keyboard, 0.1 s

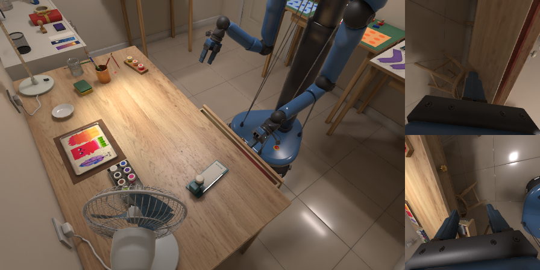R 61 814 1257, -38 88 -28, 70 47 53, 64. L 280 993 756, -68 51 -52, -41 -86 -31, 0. Base. Camera 1656, 4 76 64, 100 -5 0

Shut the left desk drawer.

L> a10 s7 k1 j1
